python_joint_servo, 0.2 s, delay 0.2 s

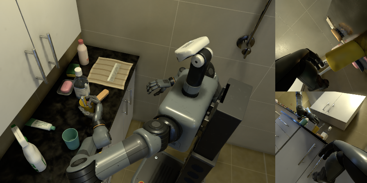R joints -41 13 24 122 107 -70 -86, 322 -285 761, 47 48 -74, 52 53 67, 49, tips 17 14 123, 27 79 125, 6 80 125, -16 80 121. L joints 78 87 -119 124 -86 -57 82, 513 145 984, 100 -2 5, 3 98 -21, 39, tips 17 -18 124, 26 -73 125, 6 -73 125, -13 -40 66. Torso joints 602. Base. Camera -31 628 1893, 30 -58 -76, -86 -50 5
right.servo_j([-0.715, 0.219, 0.427, 2.138, 1.866, -1.221, -1.507])
right.gripper.move(0.049)
right.move_thumb(0.017, 0.014, 0.123)
right.move_index(0.027, 0.079, 0.125)
right.move_middle(0.006, 0.080, 0.125)
right.move_ring(-0.016, 0.080, 0.121)
left.servo_j([1.359, 1.518, -2.081, 2.166, -1.504, -0.994, 1.431])
left.gripper.move(0.039)
left.move_thumb(0.017, -0.018, 0.124)
left.move_index(0.026, -0.073, 0.125)
left.move_middle(0.006, -0.073, 0.125)
left.move_ring(-0.013, -0.040, 0.066)
torso.move(0.602)
base.move(0.000, 0.000, 0.000)

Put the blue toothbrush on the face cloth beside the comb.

right.gripper.move(0.050)
right.move_thumb(0.017, 0.014, 0.124)
right.move_index(0.027, 0.080, 0.125)
right.move_ring(-0.016, 0.081, 0.121)
left.servo_j([1.357, 1.519, -2.082, 2.167, -1.504, -0.996, 1.430])
left.gripper.move(0.024)
left.move_thumb(0.017, -0.025, 0.124)
left.move_index(0.025, -0.064, 0.125)
left.move_middle(0.006, -0.064, 0.125)
left.move_ring(-0.013, -0.040, 0.067)
